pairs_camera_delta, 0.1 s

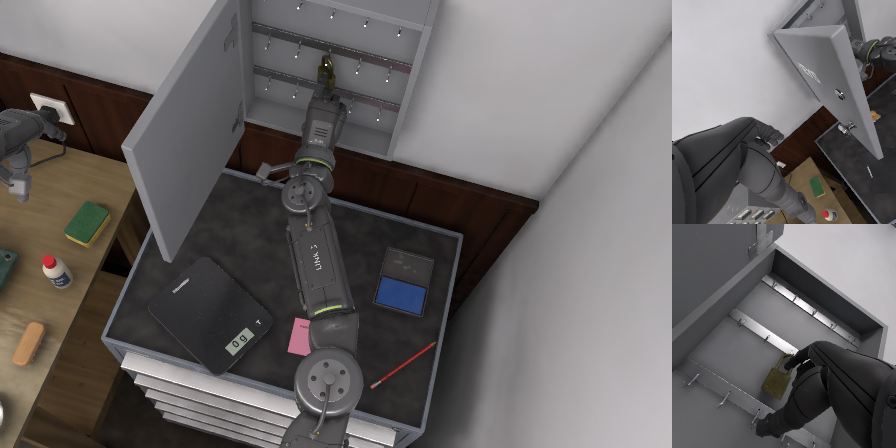R -30 -214 1134, 2 -56 83, 25 -80 -54, 48, tips 13 -2 105, 13 81 106, 5 36 63, -9 34 55, -18 33 50. L -389 -79 869, -9 44 89, -26 86 -45, 81, tips 13 10 103, 18 -89 104, 3 -89 105, -11 -90 102, -24 -88 86. Camera 1351, 9 -44 -89

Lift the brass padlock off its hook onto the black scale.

R: position x=-1 y=+4 z=+3 rotation rx=-1.5 ry=-0.2 rz=+0.0 grip=+11 thumb thumb_x=+0 thumb_y=-9 thumb_z=-2 index index_x=+0 index_y=+8 index_z=-2 middle middle_x=+0 middle_y=+0 middle_z=+0 ring ring_x=+1 ring_y=+0 ring_z=+0 little little_x=+0 little_y=+0 little_z=+0 | L: position x=+0 y=+0 z=+0 rotation rx=+0.1 ry=+0.0 rz=+0.0
